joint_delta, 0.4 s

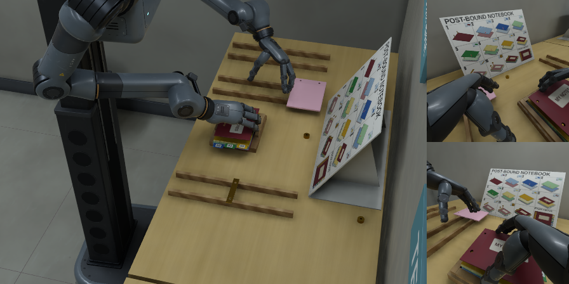R joints -40 3 -38 112 -8 -23 29, 347 3 58, 15 54 -83, 99 -4 16, 96, tips 17 -12 122, 28 94 125, 6 107 124, -18 105 121. L joints -9 47 -31 118 45 -41 27, 422 147 86, -18 -45 -88, -96 27 5, 96, tips 17 12 122, 29 -105 124, 6 -107 125, -18 -106 121. Torso joints 850. Base. Camera 552 -1443 1288, -14 73 -67, 98 17 -2

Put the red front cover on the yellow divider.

R503498503490502507499486t500506502i500500500m500494501r500498500 Lt500501500i500500500m500499500r500499500 B500500500
